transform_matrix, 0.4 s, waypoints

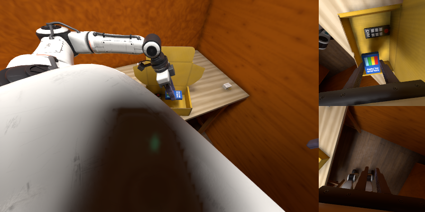R 461 -157 1073, 0 0 -100, -9 -100 0, 24. L 414 297 922, 27 -25 -93, 67 75 -1, 55. Base. Head 50 55. Camera 116 55 1346, 37 44 -82, 77 -64 0
right matrix: 0.996 -0.092 0.001 0.461 -0.092 -0.996 0.000 -0.157 0.001 0.000 -1.000 1.073; gripper: 0.024
left matrix: -0.694 0.665 0.274 0.414 0.616 0.747 -0.252 0.297 -0.372 -0.006 -0.928 0.922; gripper: 0.055
base: 0.000 0.000 0.000
head: 0.871 0.962

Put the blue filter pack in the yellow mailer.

right matrix: 0.996 -0.093 -0.001 0.461 -0.093 -0.996 0.004 -0.157 -0.002 -0.003 -1.000 1.073
left matrix: -0.717 0.639 0.279 0.414 0.591 0.769 -0.242 0.298 -0.369 -0.009 -0.929 0.885; gripper: 0.052
